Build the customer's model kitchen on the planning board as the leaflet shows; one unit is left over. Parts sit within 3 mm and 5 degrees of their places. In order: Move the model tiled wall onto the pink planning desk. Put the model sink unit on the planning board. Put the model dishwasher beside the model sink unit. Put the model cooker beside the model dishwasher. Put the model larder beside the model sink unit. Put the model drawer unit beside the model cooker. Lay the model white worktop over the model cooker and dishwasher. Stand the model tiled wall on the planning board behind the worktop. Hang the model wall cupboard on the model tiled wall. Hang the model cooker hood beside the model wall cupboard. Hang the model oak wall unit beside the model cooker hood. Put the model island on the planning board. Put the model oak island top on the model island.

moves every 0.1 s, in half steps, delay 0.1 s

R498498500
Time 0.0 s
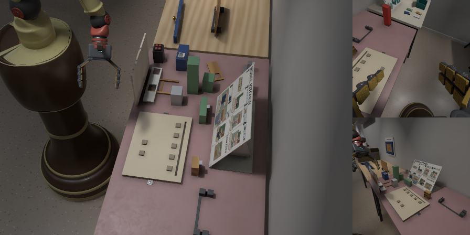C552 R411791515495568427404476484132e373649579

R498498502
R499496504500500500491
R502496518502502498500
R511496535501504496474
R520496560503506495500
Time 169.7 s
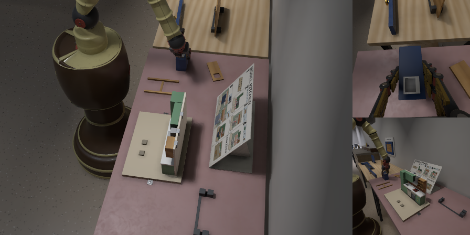C552 R497858636509583555599500483053e443708612

R495456495
R491444477
R482442458
R476446431
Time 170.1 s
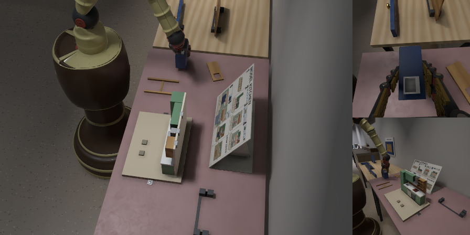C552 R496851634509583555599500483053e438703612

R468452410
R466458398
R466464398
R465470394
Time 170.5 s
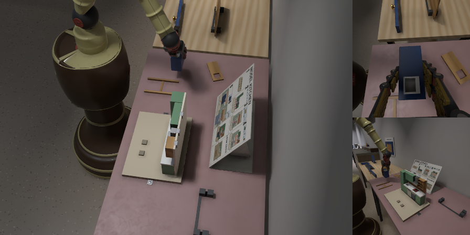C552 R490841617510583555599500483053e429697606

R463472388
R458476383
R460478380498498500500
R461482388
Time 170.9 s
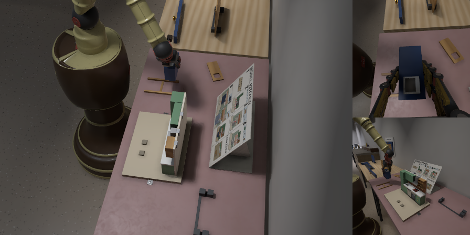C552 R483835594510583555599500483053e423697597

R464486396
R466488396
R465488394
R463488390
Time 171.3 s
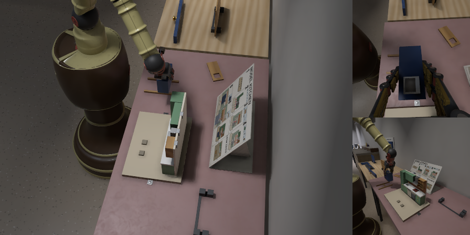C552 R475832571510583555599499484053e419699586

R463488390
R465490394
R466492398
R467494393
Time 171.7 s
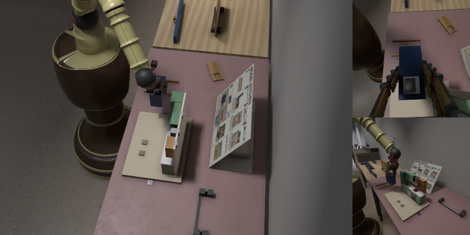C552 R468830549510583555599499484053e417703575

R467496387
R464502386
R465506388
R465514394
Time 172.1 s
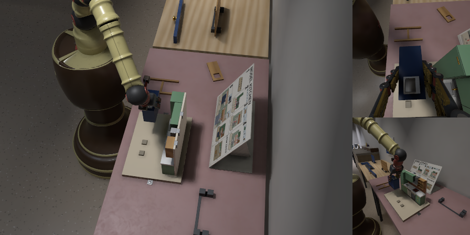C552 R461830525509583555599500484053e415711562

R468520399
R469530407
R472538415
R480546438
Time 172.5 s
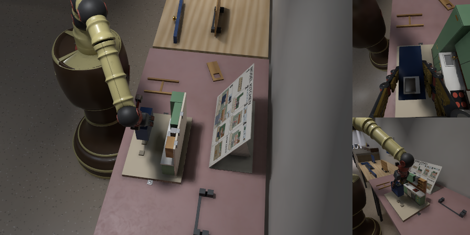C552 R454834504509583555599500484053e413723549

R487550461
R494550485
R496544497
R498528500
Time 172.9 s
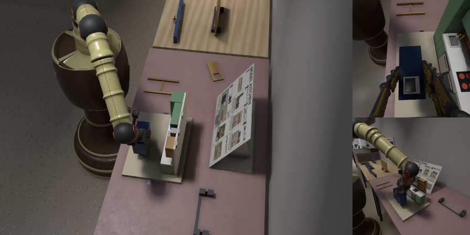C552 R451845494509583555599500484053e413734541

R498512500
R498502500
hold
hold
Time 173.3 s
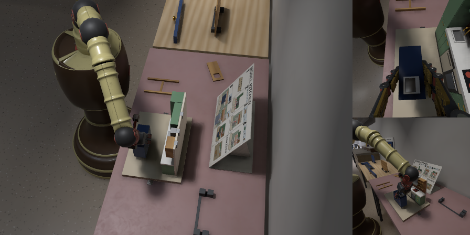C552 R451850494509583555599500484053e413736540

hold
hold
hold
R499494504
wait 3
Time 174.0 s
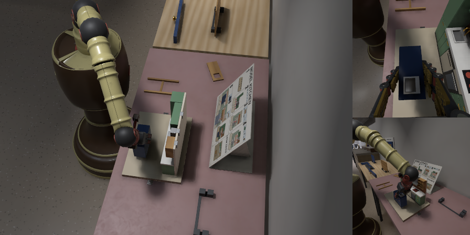C552 R451849494509583555599500484053e413736540

hold
R496498503
R496502503
R498506502
R498506502
R498508502
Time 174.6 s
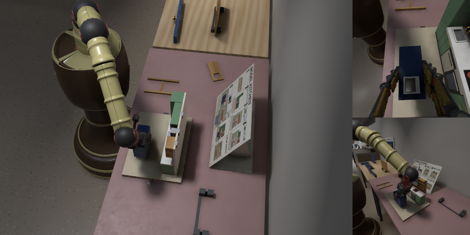C552 R451851494509583555599500484053e413737540

R498508502
R498508502
R498506502
R498506502
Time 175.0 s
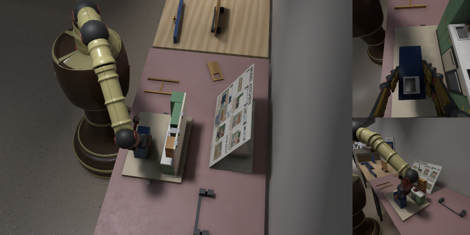C552 R451853494509583555599500484053e414738539

hold
hold
R496498503500500500515
R496496503
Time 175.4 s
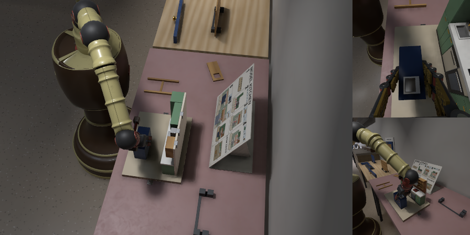C552 R451854494509583555599500484053e414739539

hold
R498496502
hold
hold
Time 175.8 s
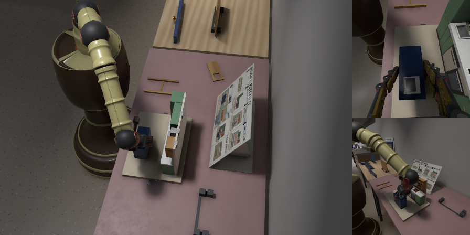C552 R451854494509583555599500484068e414739539

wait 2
R498492500
R497486496
R494472487
R493458477
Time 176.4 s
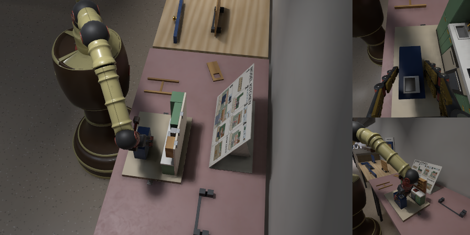C552 R451853494509583555599500484068e414738539

R492446473
R493442477498500500500
R492438501496498499500
R494432531494496499503
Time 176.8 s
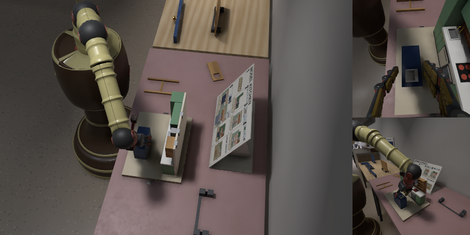C552 R450844488509583555599500484068e412737539

R495438569492494499503
R499448595490494497500
R500464607490494497500
R506472606490494499500
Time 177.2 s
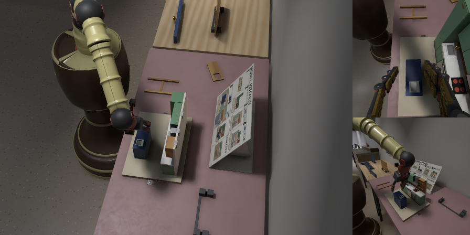C552 R450832500509586550599498487071e410719551

R515482611490494499500
R524486618490492499503
R533492623490492499500
R542498619490492499500
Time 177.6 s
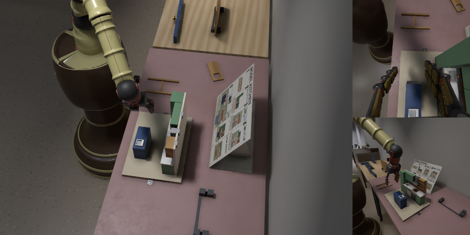C552 R453828524507590542600496492074e410704570

R551506612490494497500
R559510605490494497503
R566510598490494497500
R571512595492492499500
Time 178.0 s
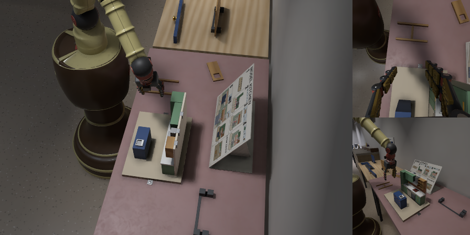C552 R464830547506594535600495497077e413696586

R575514591492492499500
R579516588490494497500
R582514586490494497500
R586514583490494497503
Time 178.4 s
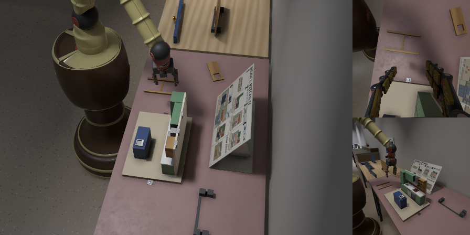C552 R480833566504596528600495503077e419695597

R590516583490494497500
R592518582490492497500
R592518582490492497500
R592518580490494497500
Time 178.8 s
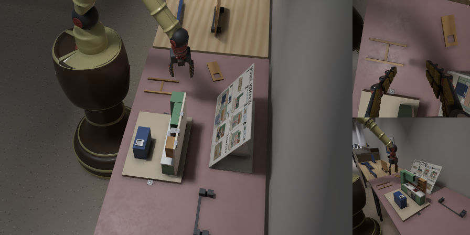C552 R498837583502598519600496509079e429697604

R585520577492494499500
R581520574492494499500
R581524574492494499500
R581528576490494497500
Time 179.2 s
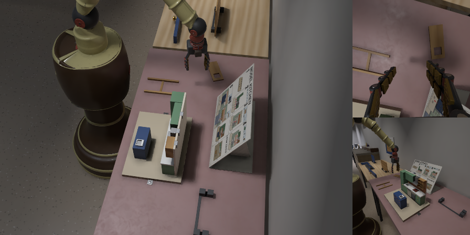C552 R517842599500599512599498514080e442703612

R579534576490492497500
R572538573492492499500
R559544561492494499500
R544550544494496499500
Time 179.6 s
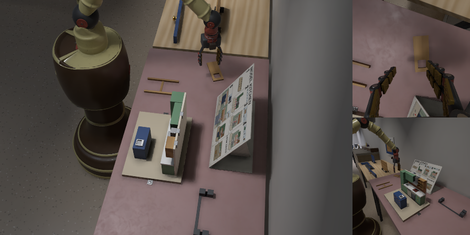C552 R533849614499600505598500520080e454711621

R528550527496498499500
R512548511
R502532502
R498516498
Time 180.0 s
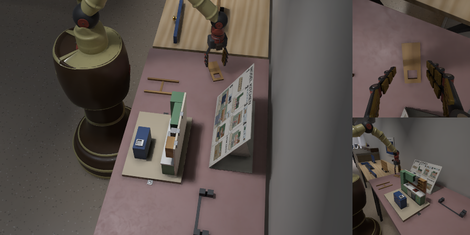C552 R540860621499600501598501522080e463720625

hold
R498500498
hold
hold
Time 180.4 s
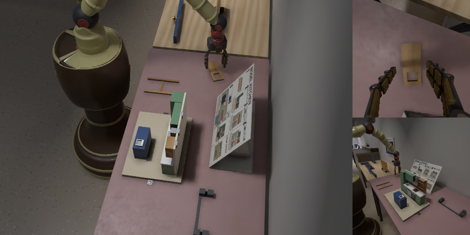C552 R540863621499600501598500521080e464721625

hold
hold
R497496496
hold
hold
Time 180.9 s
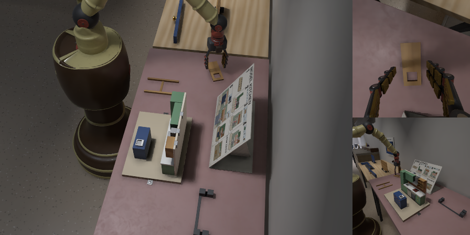C552 R540863620500600501598500521080e464721625

hold
R498502498
R499510496
R499528496
R502540498500500498487
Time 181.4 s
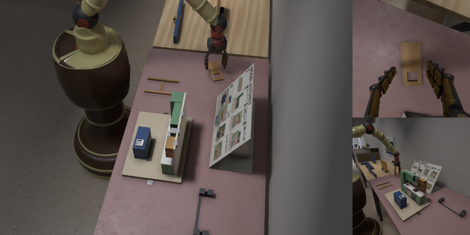C552 R540864620499600501598500521080e464722624

R500538498
R498524498
R498508498
hold
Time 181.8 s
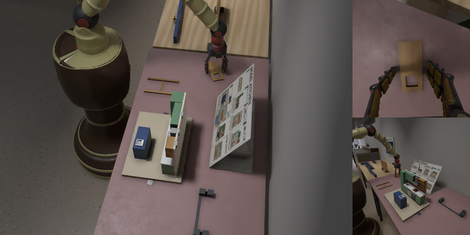C552 R541872620500600501598500521078e467727624

hold
R500502502500500500482
hold
hold
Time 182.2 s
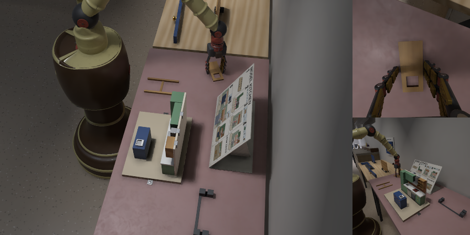C552 R541871620499600500598500521065e468727624

hold
hold
hold
hold
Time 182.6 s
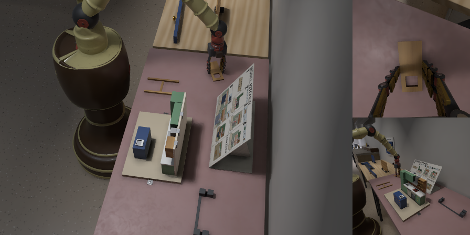C552 R541871620500600500598500521057e468727624

R496504499502500500490
hold
hold
hold
hold
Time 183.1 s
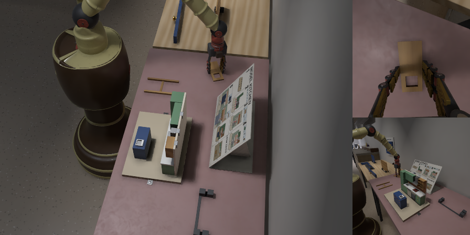C552 R541871620500600500598500522057e468727624

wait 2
R496500501
R496492499
R494472497
R487450494
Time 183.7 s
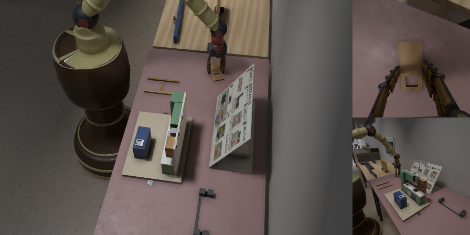C552 R541871620499600501598500522057e467727624

R469440480500502500500
R449444463500506500500
R431454449500508500500
R421462440500506502500
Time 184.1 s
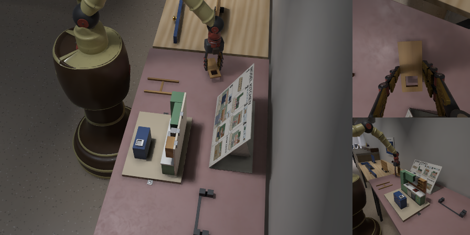C552 R535861616500600501598499520057e460718622

R414464433500506502500
R410460429500508502500
R407454428498508502500
R407452426498508502500
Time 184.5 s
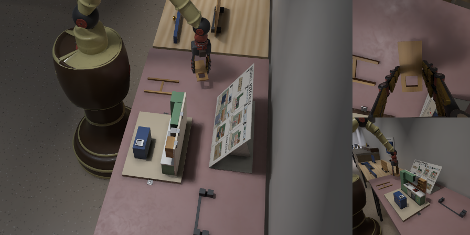C552 R518853603501600502599499515057e447707616

R409450425498508502500
R411452423498510502500
R415454421498508502500
R416458418500508502500
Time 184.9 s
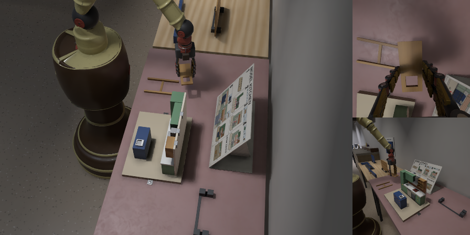C552 R499844587501600501600499509057e431697611

R422466418498508502500
R428472417498508502500
R432478414498508502500
R433480406498508502500
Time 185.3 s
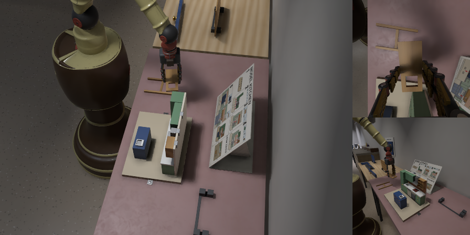C552 R482837571501600501600499503057e419692607

R434484400498508502500
R435488394498508502500
R439492391498508502500
R445492388498508502500
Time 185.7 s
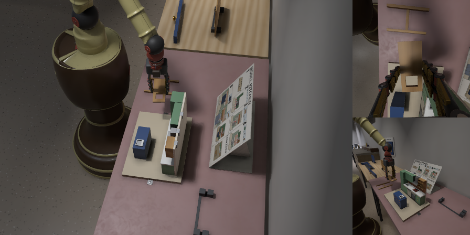C552 R468834550501600502600499497057e413692600

R450490386496508503500
R456486383496508501500
R464482384498508500500
R470482385498508500500
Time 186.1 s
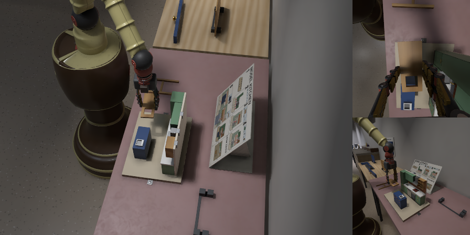C552 R458833527501600502600499491057e410695589

R477488388498508502500
R482496395498506500500
R487512419498506500500
R491526447
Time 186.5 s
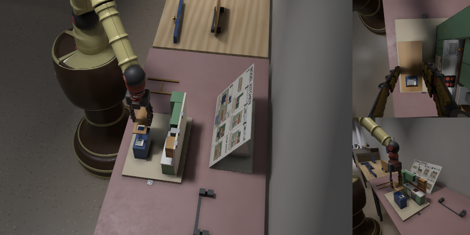C552 R453831503501600502599500486057e410700576

R495536475496502501500
R499540492
R500530500
R498516500
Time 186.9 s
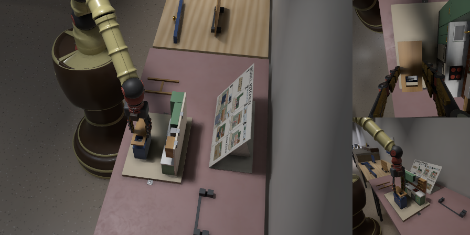C552 R452838496500600501599500484057e412706569

R498502500
hold
hold
hold
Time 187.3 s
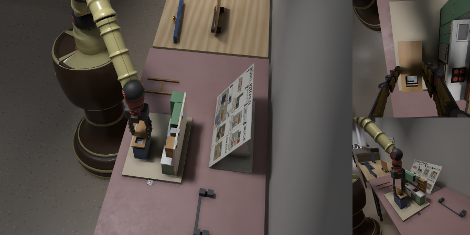C552 R452841496500600501599500484057e412707568

hold
R499496504
hold
R499496504
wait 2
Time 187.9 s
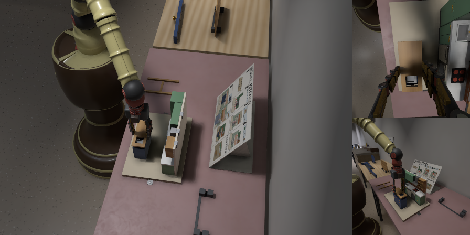C552 R452841496500600501599500484057e412707569

hold
R496500501
R496502501
R496506501
R498506502
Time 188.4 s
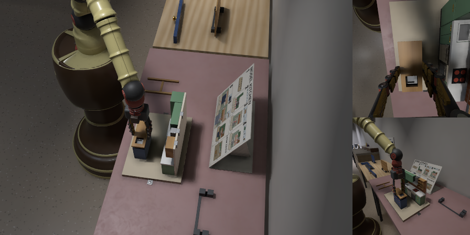C552 R452842496500600501599500484057e413707568

R498508502
R498508502
R498508502
R498508502
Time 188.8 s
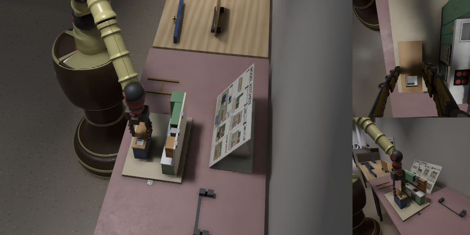C552 R452844496500600501599500484057e413708567

R498508502
R498504502
hold
hold
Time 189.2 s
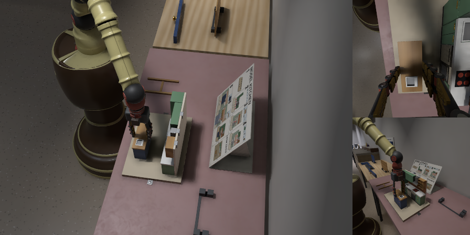C552 R452845496500600501599500484057e413709567

R498500502500500500515
R498496502
hold
hold
Re503494492
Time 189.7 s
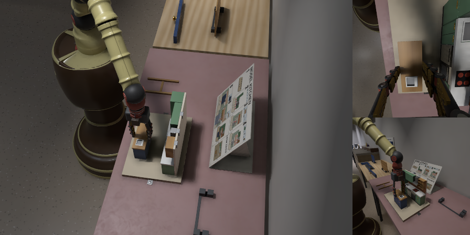C552 R452845496500600501599500484060e414709567

hold
hold
hold
R498492500
R498484500500500498503
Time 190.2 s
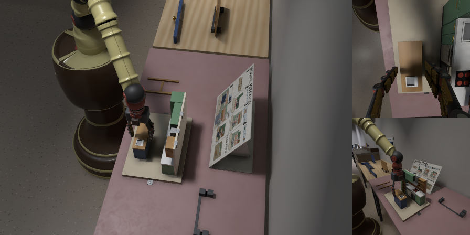C552 R452845496500600501599500484072e414708566

R498466502
R494448503500500498514
R490432503499500492500
R484426504498500482530
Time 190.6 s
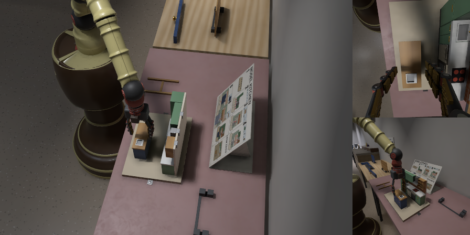C552 R452839496501600501599499484077e412705569

R476422505495500466500
R469420506494500454535
R464422505493500448500
R466426505493500450522
